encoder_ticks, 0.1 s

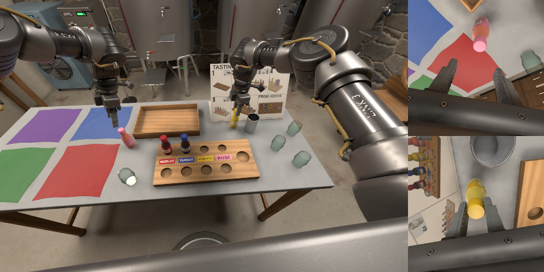R joints 101 11 -128 54 -66 29 41, 672 -237 118, 0 0 -100, -100 -8 0, 26. L joints 114 10 -143 69 -72 37 -102, 606 307 188, -15 25 -96, -86 -50 0, 60. Torso joints 775. Base. Camera 127 -9 615, 63 -7 -77, -12 -99 0
3196,2173,590,2660,1299,2382,2510,26,3345,2167,422,2834,1225,2464,890,60,775,0,0,2048

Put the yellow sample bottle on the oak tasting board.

3218,2176,595,2671,1281,2390,2509,19,3346,2168,423,2836,1225,2463,891,60,775,0,0,2048
